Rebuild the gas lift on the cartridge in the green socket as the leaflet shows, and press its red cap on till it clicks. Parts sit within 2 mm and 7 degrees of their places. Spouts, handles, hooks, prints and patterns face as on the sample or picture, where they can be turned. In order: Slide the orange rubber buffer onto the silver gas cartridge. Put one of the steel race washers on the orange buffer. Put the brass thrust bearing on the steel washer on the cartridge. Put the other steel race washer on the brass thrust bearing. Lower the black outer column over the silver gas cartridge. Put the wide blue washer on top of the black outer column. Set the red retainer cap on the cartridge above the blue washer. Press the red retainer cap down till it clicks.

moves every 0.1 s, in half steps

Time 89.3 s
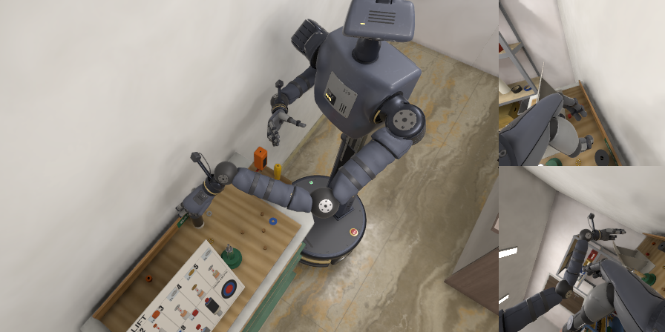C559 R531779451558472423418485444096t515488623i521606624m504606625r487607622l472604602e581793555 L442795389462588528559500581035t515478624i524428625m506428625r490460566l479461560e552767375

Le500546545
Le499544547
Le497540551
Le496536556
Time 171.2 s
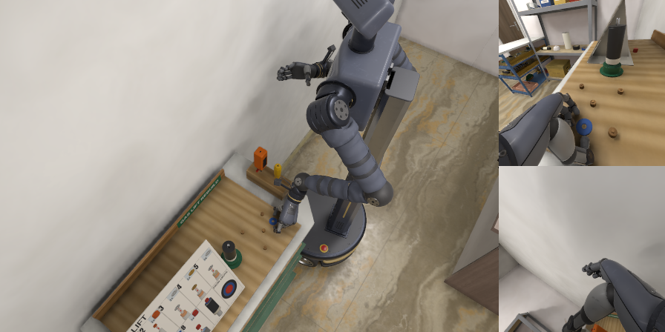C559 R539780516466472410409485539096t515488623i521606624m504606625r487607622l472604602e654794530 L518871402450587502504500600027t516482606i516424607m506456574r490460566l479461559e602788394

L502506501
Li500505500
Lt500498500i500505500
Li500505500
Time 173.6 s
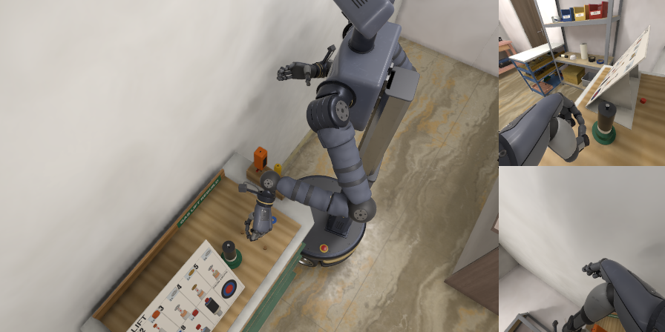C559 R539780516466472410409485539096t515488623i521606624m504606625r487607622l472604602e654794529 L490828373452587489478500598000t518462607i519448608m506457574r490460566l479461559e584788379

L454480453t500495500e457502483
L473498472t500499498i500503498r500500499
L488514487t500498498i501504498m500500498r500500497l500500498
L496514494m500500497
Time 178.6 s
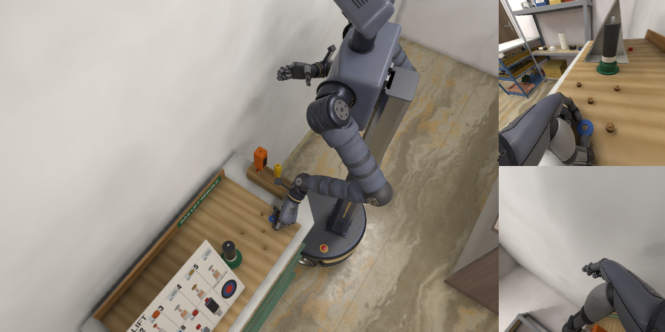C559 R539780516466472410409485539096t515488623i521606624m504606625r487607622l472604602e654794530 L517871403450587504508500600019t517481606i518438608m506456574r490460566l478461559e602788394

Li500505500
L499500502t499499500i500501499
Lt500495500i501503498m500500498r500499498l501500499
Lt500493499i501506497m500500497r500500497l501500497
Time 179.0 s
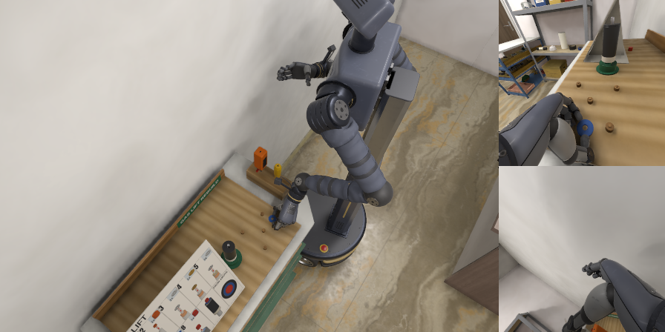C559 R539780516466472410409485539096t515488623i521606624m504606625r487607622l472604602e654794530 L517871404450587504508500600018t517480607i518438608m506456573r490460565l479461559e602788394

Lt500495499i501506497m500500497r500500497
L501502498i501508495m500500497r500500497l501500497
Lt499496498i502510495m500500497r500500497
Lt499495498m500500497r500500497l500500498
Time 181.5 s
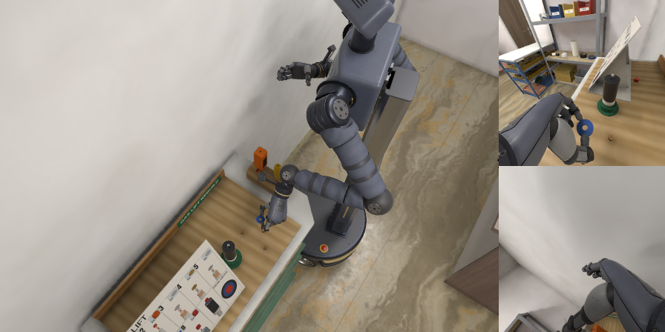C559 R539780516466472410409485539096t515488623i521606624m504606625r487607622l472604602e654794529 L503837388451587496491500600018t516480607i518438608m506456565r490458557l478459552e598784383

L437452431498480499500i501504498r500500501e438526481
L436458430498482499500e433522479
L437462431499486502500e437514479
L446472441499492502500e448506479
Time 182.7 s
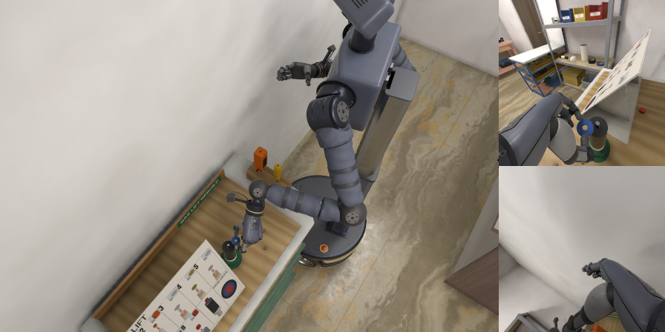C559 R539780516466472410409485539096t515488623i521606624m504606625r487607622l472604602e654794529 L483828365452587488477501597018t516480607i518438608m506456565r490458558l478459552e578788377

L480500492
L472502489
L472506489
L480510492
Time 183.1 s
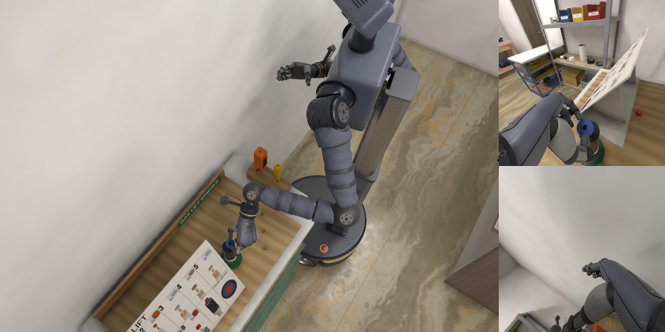C559 R539780516466472410409485539096t515488623i521606624m504606625r487607622l472604602e654794530 L477829363452587488477501597018t516480607i518438608m506456565r490458558l478459552e574790376

L487514495
L494516498
L500518500e500500500
L502520501t501497499i501505499m500500501
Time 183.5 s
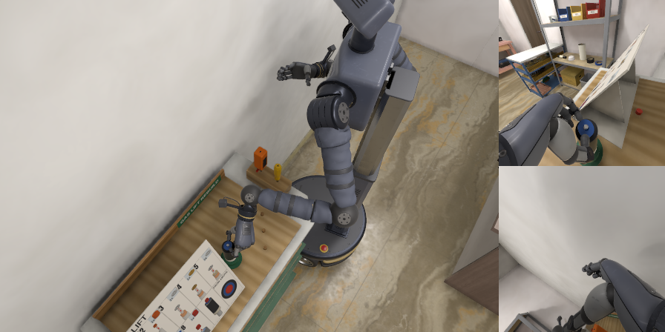C559 R539780516466472410409485539096t515488623i521606624m504606625r487607622l472604602e654794530 L476833362452587488477501597016t516479607i518440607m506456565r490458558l478459552e572790377

L500518500i500503500
L500508500t500501500i499498501
L500500500t499503501i499495500
L500498500t498505501i499494500
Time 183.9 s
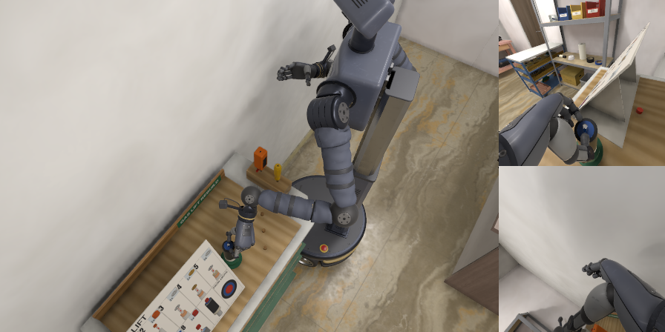C559 R539780516466472410409485539096t515488623i521606624m504606625r487607622l472604602e654794529 L476834362452587488477501597017t517479606i518438607m506456565r490458558l478459552e572791377

Lt497505501i499494500
Lt498505501i500495500
Lt497509507i499488500m500501504r500502503l500500502
Lt498509507m500500506r500503504l500500503
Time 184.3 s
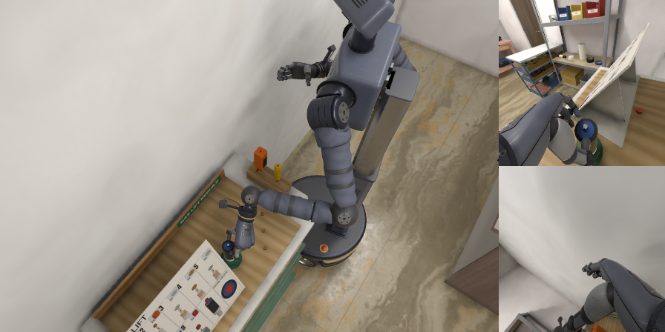C559 R539780516466472410409485539096t515488623i521606624m504606625r487607622l472604602e654794529 L476833362452587488477500597029t515486610i517428608m506457568r490459560l478459553e572791377

Lt499505504i499493500m500500506l500501503
Lt497502501m500500504r500500502l500500503
Lm500500503r500500502l501502503
L500494500r500500502l501502503
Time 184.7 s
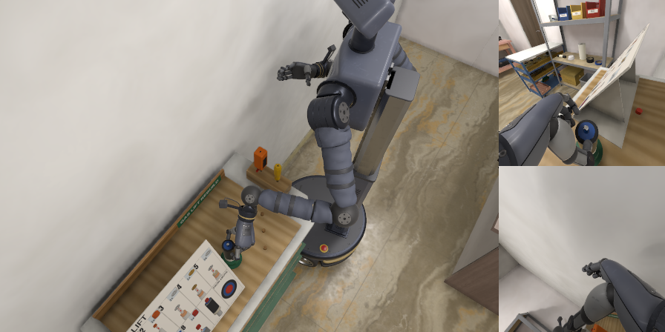C559 R540780516466472410409485539096t515488623i521606624m504606625r487607622l472604602e654794529 L476833362452587488477500597033t516488612i516424608m506457573r490461563l478460557e572791377

L500478500t498502500r500500502l501501503
L498466499t500500499
L500464500t502496495r500499501l500500501e496490490
L502474501t503494495r500499501e497492490
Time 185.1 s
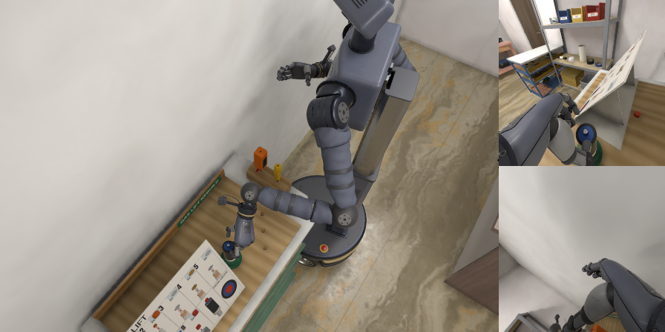C559 R539780516466472410409485539096t515488623i521606624m504606625r487607622l472604602e654794529 L476827362452587488477501597033t514488611i516424608m506456574r490460565l479461560e572789376

Lt502495496e498496495
hold
L498500499
hold
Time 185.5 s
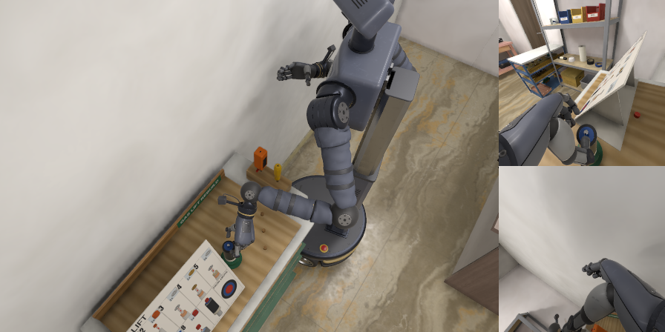C559 R539780516466472410409485539096t515488623i521606624m504606625r487607622l472604602e654794530 L476826362452587488477501597028t516483607i516424608m506456574r491460566l479461560e572789375

hold
Li500499501
Lt501502505i499495507
Lt502510514i498486515
Lt501520516i499477514
Lt497525510i500479507
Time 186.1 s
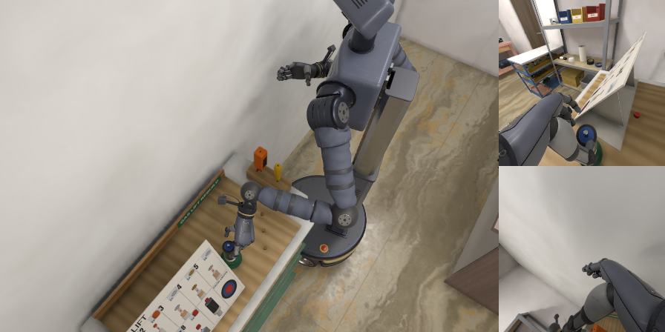C559 R539780516466472410409485539096t515488623i521606624m504606625r487607622l472604602e654794530 L476826362452587488477501597047t518494620i514407623m506456574r491460566l479461560e572789375

Lt499518503
Lt498509499i500496499
Li500499500
hold
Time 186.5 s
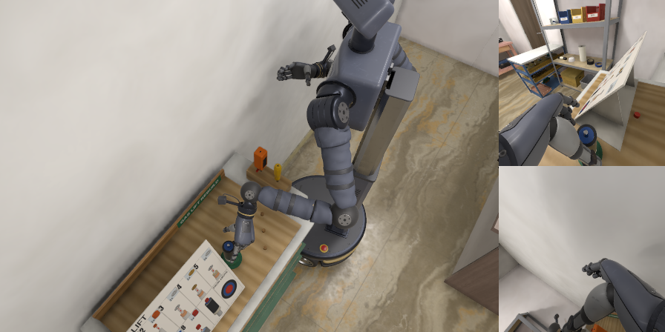C559 R539780516466472410409485539096t515488623i521606624m504606625r487607622l472604602e654794530 L476826362452587488477501597071t516511623i515395623m506456574r491460566l479461560e572789375

hold
hold
hold
Le505530535
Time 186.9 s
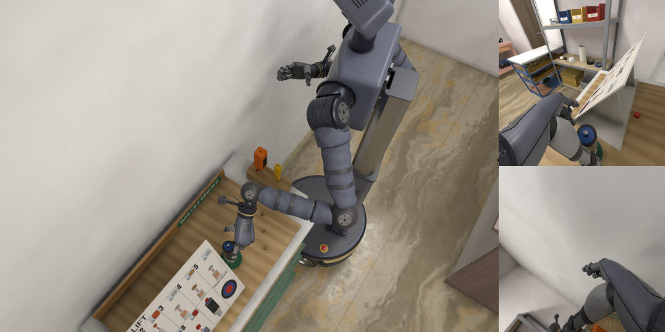C559 R539780516466472410409485539096t515488623i521606624m504606625r487607622l472604602e654794530 L476826362452587488477501597071t515512623i515395624m506456574r491460566l479461560e572789375

Le509556568
Le505562584
Le497556587
Le491552591
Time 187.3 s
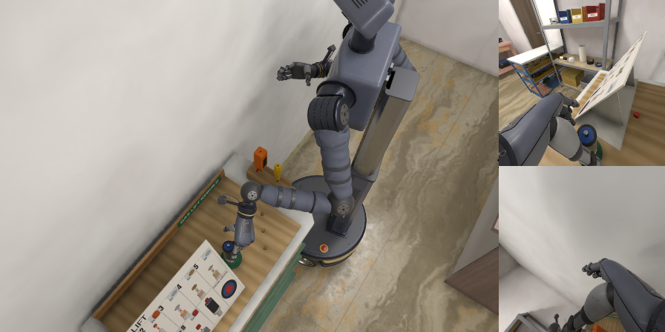C559 R539780516466472410409485539096t515488623i521606624m504606625r487607622l472604602e654794530 L476826362452587488477500597071t515512623i515395624m506456574r491460566l479461560e573801392

L500500500e484546593
Le479540593
Le472534594
Le474522574
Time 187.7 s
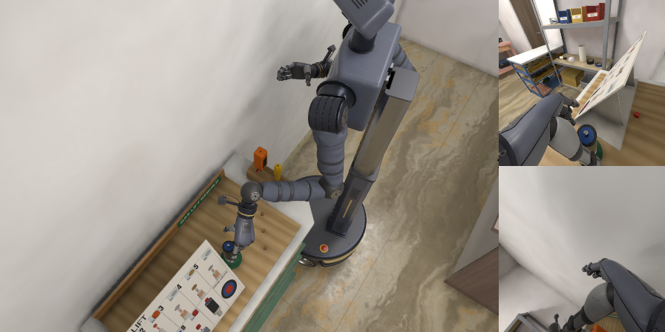C559 R539780516466472410409485539096t515488623i521606624m504606625r487607622l472604602e654794530 L476826362452587488477500597071t515512623i515395624m506456574r491460566l479461560e568810412

hold
hold
hold
hold
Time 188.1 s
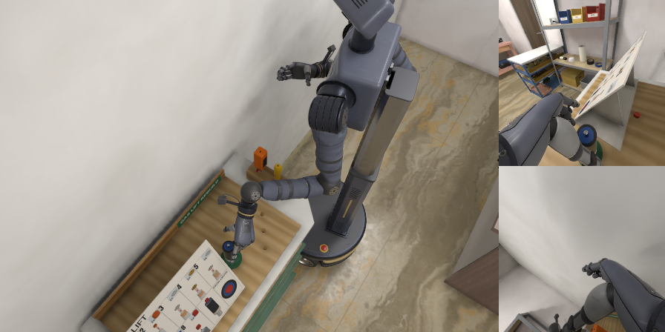C559 R539780516466472410409485539096t515488623i521606624m504606625r487607622l472604602e654794529 L476826362452587488477500597071t515512623i515395624m506456574r491460566l479461560e567811416

R500506500
R499514502e500514500 L499498502e494516500
R499522502e501526503 Le489526495
R500528500e501532503 Le488532493
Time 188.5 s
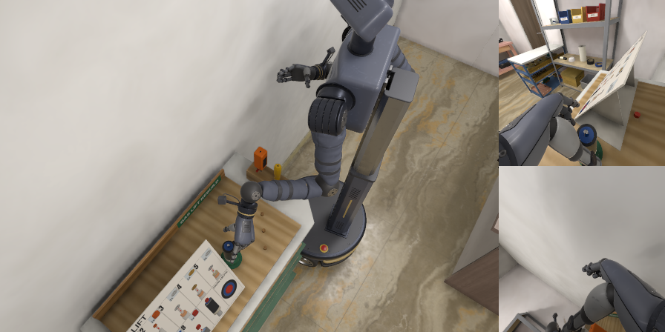C559 R539784516466472410409485539096t515488623i521606624m504606625r487607622l472604602e654797529 L476826362452587488477501597071t515512623i515395624m506456574r491460566l479461560e566814416

R501532498e500534500 Le487532490
R500536500e500536500 Le485536489
R500536500e500538500 Le483538489
R500536500e500538500 Le482536486
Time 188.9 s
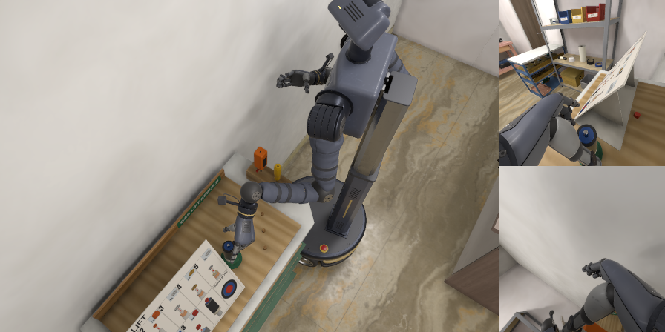C559 R539792516466472410409485539096t515488623i521606624m504606625r487607622l472604602e654805529 L476826362452587488477501597071t515512623i515395624m506456574r491460566l479461560e563822414

R500534500e500534500 Le484534487
R500528500e500530500 L500500500e485528489
R500522500e500524500 Le488522493
R500516500e500516500 L500502500
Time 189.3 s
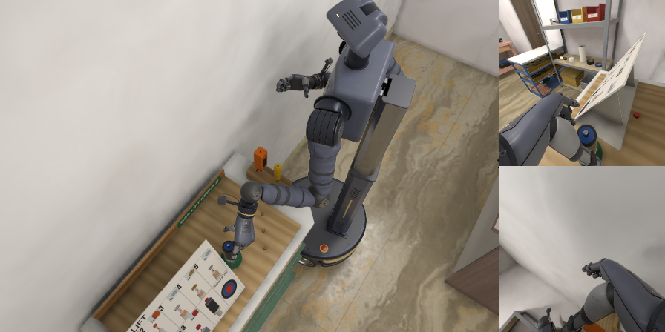C559 R539798516466472410409485539096t515488623i521606624m504606625r487607622l472604602e654811529 L476826362452587488477501597071t515512623i515395624m506456574r491460566l479461560e559828411

Re500508500
hold
hold
L506486502t500494502i501502501
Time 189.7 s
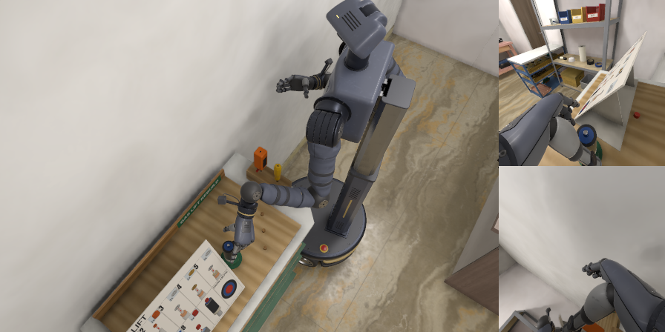C559 R539798516466472410409485539096t515488623i521606624m504606625r487607622l472604602e654812529 L476826362452587488477501597071t515512623i515395624m506456574r491460566l479461560e559829411

L508474507t500484502i500510502
L498478521t500485501i500511501
L486496535i500513500
L459516548t500493499i500511500e473504517
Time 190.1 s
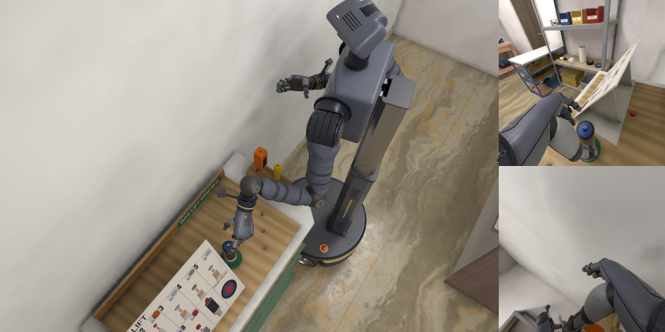C559 R539798516466472410409485539096t515488623i521606624m504606625r487607622l472604602e654812529 L476822367452587488477501597049t515496625i515408625m506456574r491460566l479461560e556829412

L432530554t500488500i500512500e459504522
L415536549t500487500i500512500e443500522
L406540539502502496500t500489500i500512500e434496518
R500502500 L403542525505508489500t500501500i500501500e422488505
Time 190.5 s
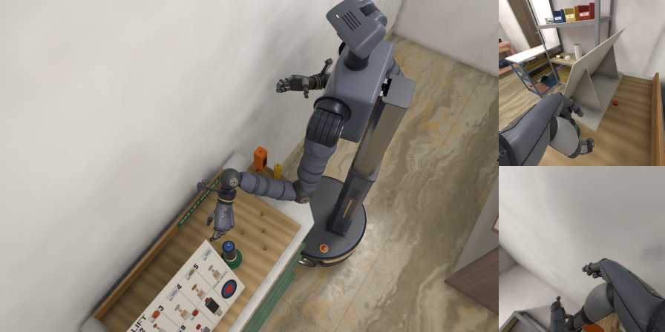C559 R539798516466472410409485539096t515488623i521606624m504606625r487607622l472604602e654812529 L459830377453588488477501597028t515483625i515423625m506456574r491460566l479461560e544829416

L405540511506514481500t500496499i500506499m500500499r500500499l500500499e415480491
L412536494504518474500t500498500i500504500m500500501r499500500l500499500
L418532479506520470500t500496500m500500501l500499500
L422532464504520469500i500501500r500500501l500500501
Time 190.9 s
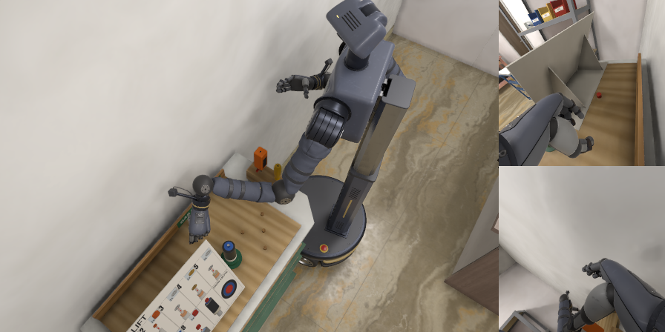C559 R539798516466472410409485539096t515488623i521606624m504606625r487607622l472604602e654812529 L437839376472596497490500600023t515480624i515428625m506456574r490460566l479460560e526824413

L425534450503520471500t500492499i501507499m500500498r500500499l500500499
L436536429502514479500t500498500i500503500m500500499r501500500l500501500
L447536413501508487500i500499500m499500500r500500501
L464536403m500500501r500500501
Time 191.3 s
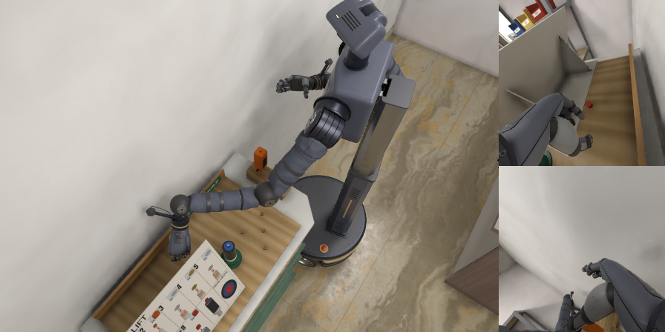C559 R539798516466472410409486539096t515488623i521606624m504606625r487607622l472604602e654812529 L424847360487599500499500600019t515477624i516430625m506456574r490460566l478461560e510813406

L479534398500502500500m500500501
L491538401t500501500
L500542411
L505544441
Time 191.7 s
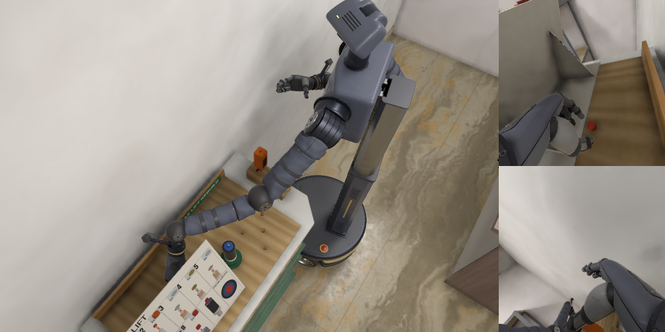C559 R539798516466472410409485539096t515488623i521606624m504606625r487607622l472604602e654812529 L423856340487599500500500600021t515478624i516428625m506456574r490460566l478461560e505804397

L503538471
L501522492
hold
hold
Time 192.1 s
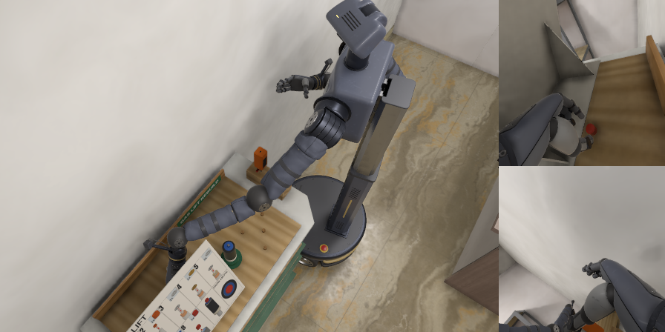C559 R539798516466472410409485539096t515488623i521606624m504606625r487607622l472604602e654812529 L423860338486599500500500600021t515478624i516428625m506456574r490460566l478461560e504802396

hold
L498512499
L496524500t500496500i500503500
L494528500t500495500
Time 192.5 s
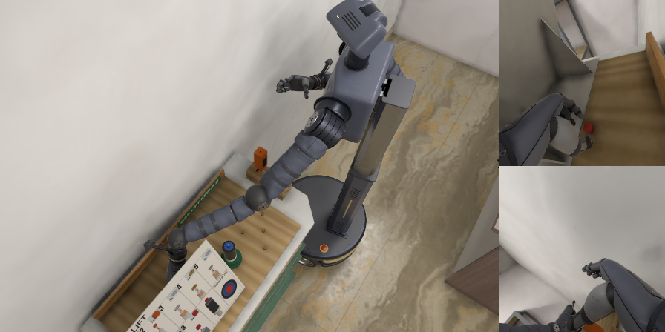C559 R539798516466472410409485539096t515488623i521606624m504606625r487607622l472604602e654812529 L422863338486599500500500600018t515476624i516430625m506456574r490460566l478461560e502801396

L496524500t500495500i500504500
L498514499t500496500i500503500
Lt500496500i500503500
Lt500496500i500503500
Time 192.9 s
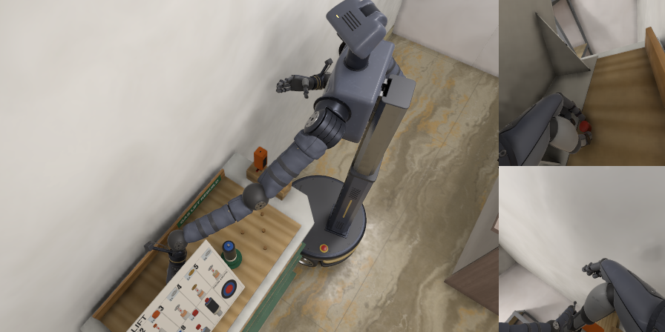C559 R539798516466472410409485539096t515488623i521606624m504606625r487607622l472604602e654812529 L422866338486599500500500600011t515471624i516433625m506456574r490460566l478461560e500799397

Lt500496500i500504500
Lt500496500
Lt500498500i500502500
Lt500496499i500503499m500500499r500500499
Lt500492498i500508498m500500497r500500497l501499498
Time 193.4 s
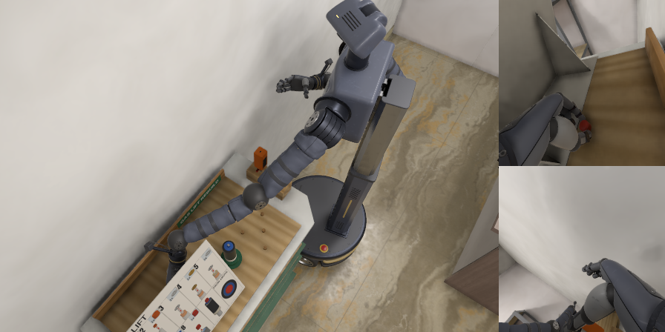C559 R539798516466472410409485539096t515488623i521606624m504606625r487607622l472604602e654812529 L422866338486599500500500600008t515469625i516435625m506456574r490460566l478461560e500799397

L502498501t501489497i501511497
L502490501m500500497r500500497l501499497
L501478503t501488496i502511497m500500497r500500497
L499466513m500500497r500500497l500500498
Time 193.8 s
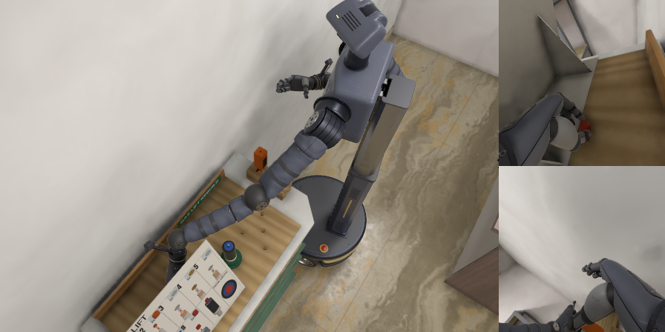C559 R539798516466472410409485539096t515488623i521606624m504606625r487607622l472604602e654812529 L422864338486599500500500600006t515468624i515436625m506456571r490460563l479460557e502801397

L502460527m500500497r500500497l500500498
L509456553500502500500t501489497m500500497r500500497l500500498
L514456577500504500500
L519460590500508500500m500500497r500499497l500499498e542546524
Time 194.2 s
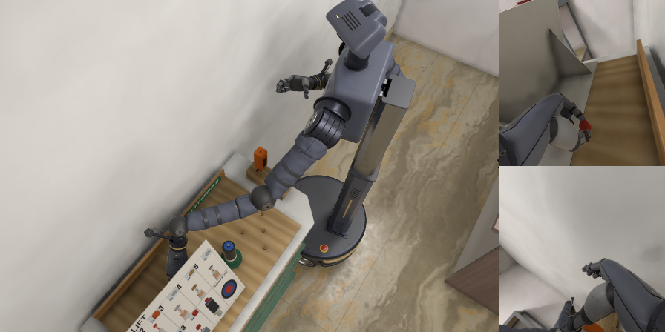C559 R539798516466472410409485539096t515488623i521606624m504606625r487607622l472604602e654812529 L424854349486599500501500600006t515467624i516436625m507456567r490460559l479460554e508809400

L525464592500510500500
L535466590503512499500
L543466585503514499500m500499498r499499499l500499498
L553462576500514500500
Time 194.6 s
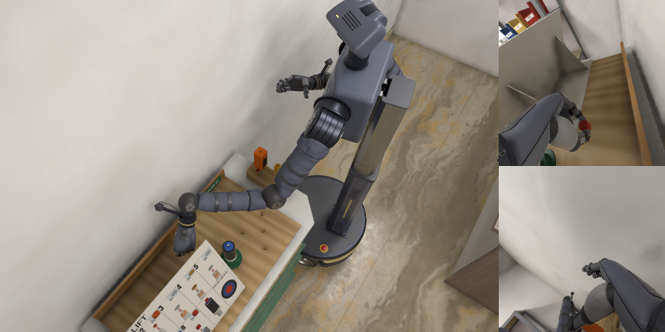C559 R539798516466472410409485539096t515488623i521606624m504606625r487607622l472604602e654812529 L430847366486599501509500600006t515467624i516436625m507456564r490459557l478459552e518818406

L564458565500514500500
L575454544501516498500r500498499
L584452521501516498500e566518482
L587452499501514498500e568512472
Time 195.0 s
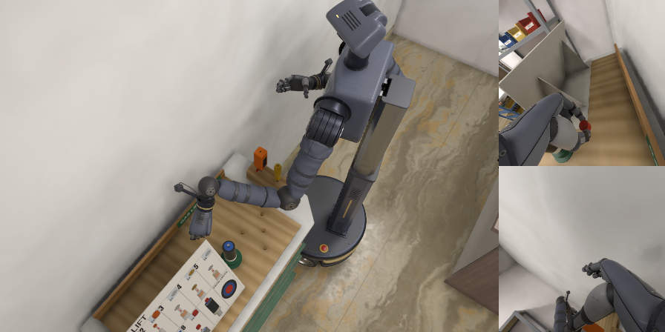C559 R539798516466472410409485539096t515488623i521606624m504606625r487607622l472604602e654812529 L444838378486599502520500598006t515467624i516436625m507455563r490457556l478458551e532824406

L586454481501514498500e564506470
L583454467501512498500e560502469
L582456458501508498500e558498470
L581458451500506500500e552494474
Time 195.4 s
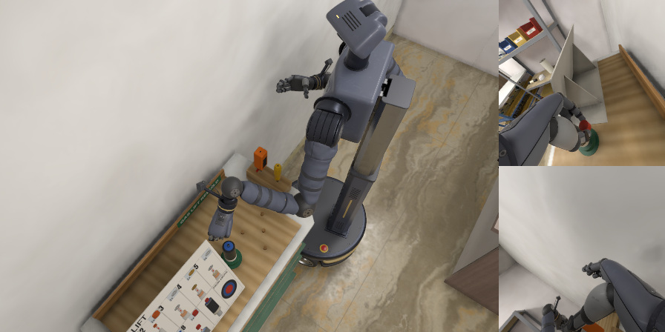C559 R539798516466472410409485539096t515488623i521606624m504606625r487607622l472604602e654812529 L465826372486599504529500596006t515467624i516436625m507455563r490457556l478458551e546824399

L575462449500504500500e548494477
L564474455e542494482
L552488463
L533504477
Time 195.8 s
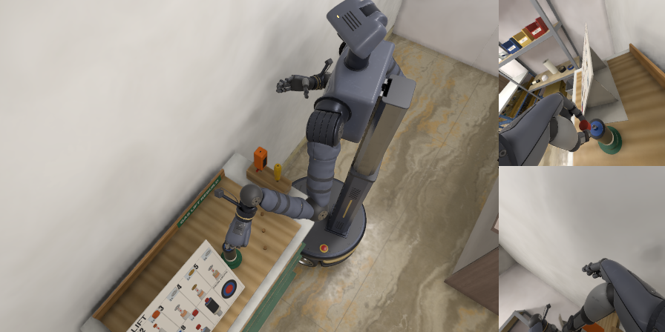C559 R539798516466472410409485539096t515488623i521606624m504606625r487607622l472604602e654812529 L480820363486599505531500595006t515467624i516436625m507455563r490457556l478458551e556823396

L516514492
L505514498
hold
hold
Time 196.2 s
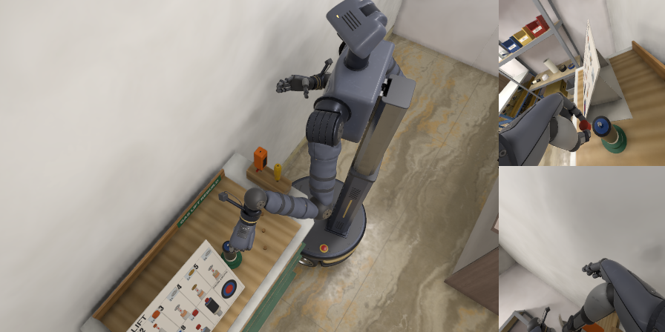C559 R539798516466472410409485539096t515488623i521606624m504606625r487607622l472604602e654812529 L482823361486599504531500595006t515467624i516436625m507455563r490457556l478458551e559824397

hold
L491500505
L482500508
L477500510498500499500
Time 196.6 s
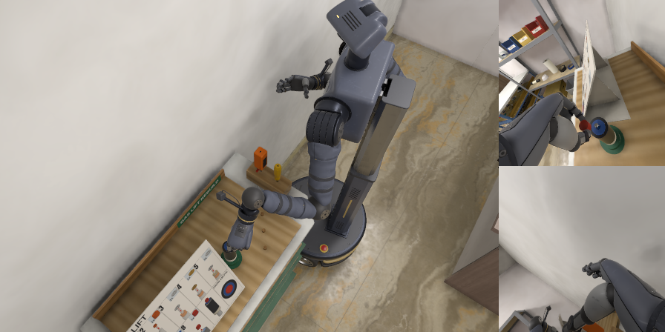C559 R539798516466472410409485539096t515488623i521606624m504606625r487607622l472604602e654812529 L479823362487599504531500595006t515467624i516436625m507455563r490457556l478458551e557824397

L474504511496500498500
L479508509496500500500
L489510506
L496514505
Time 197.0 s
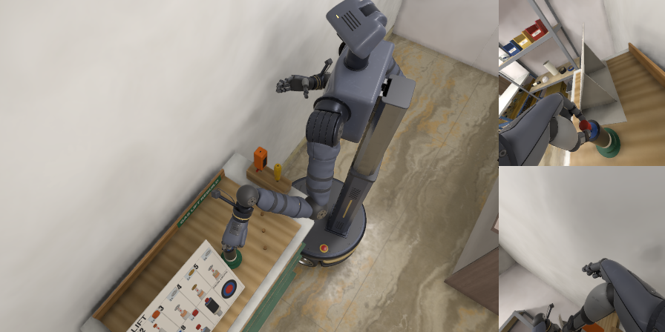C559 R539798516466472410409485539096t515488623i521606624m504606625r487607622l472604602e654812529 L476824364487599502531502595006t515467624i516436625m507455563r490457556l478458551e555824397

L499516502
L500518500
L500516500t501492498i501509498
Lt500497499i500503499
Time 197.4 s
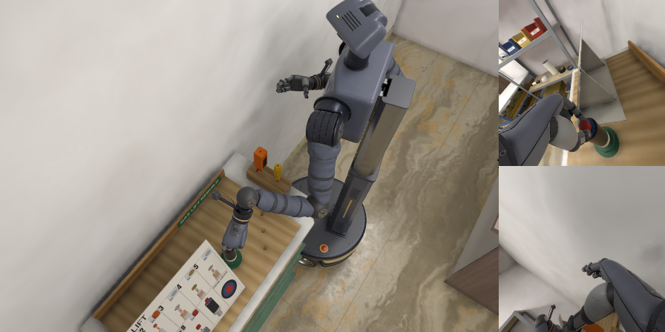C559 R539798516466472410409485539096t515488623i521606624m504606625r487607622l472604602e654812529 L476828364487599502531502595007t515467624i515436625m507455563r490457556l478458551e556825399

L500500500t500501500i500499500
Lt500502500i500498500
Lt500503500i500497500
Lt500504500i500496500
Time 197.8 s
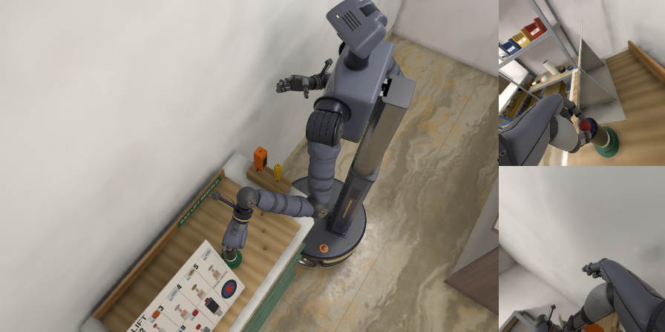C559 R539798516466472410409485539096t515488623i521606624m504606625r487607622l472604602e654812529 L476828364487599502531502595011t515470624i515433625m507455563r490457556l478458551e556825399

Lt500507500i500496500m500501505r500502504l500502504
Lm500502507l500501503
Lm500502507r500502507l501502506
L500498500m500500506r500500504
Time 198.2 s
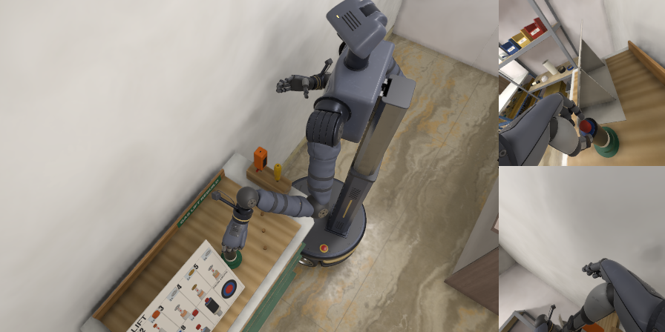C559 R539798516466472410409485539096t515488623i521606624m504606625r487607622l472604602e654812529 L476828364487599502531502595018t515476624i515430625m507457570r490459562l478461556e556825399

L500488500r500500504l500500503
L501478503l500500502
L503476508m500500502r500500502
L507482514
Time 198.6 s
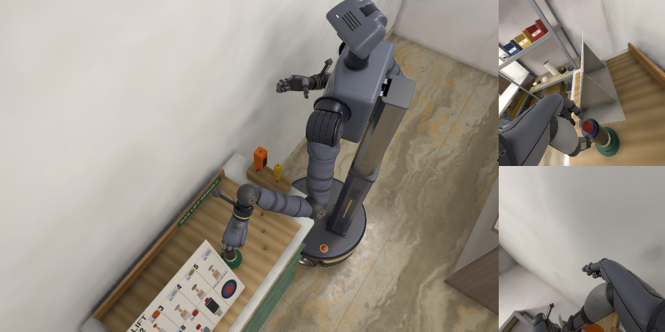C559 R539798516466472410409485539096t515488623i521606624m504606625r487607622l472604602e654812529 L476824365486599502531502595018t515477624i515430625m507457574r490459565l478461559e555824398

L509494521r500501501l501500501e504500500
L509506521r500501501
L505512513
L502514505
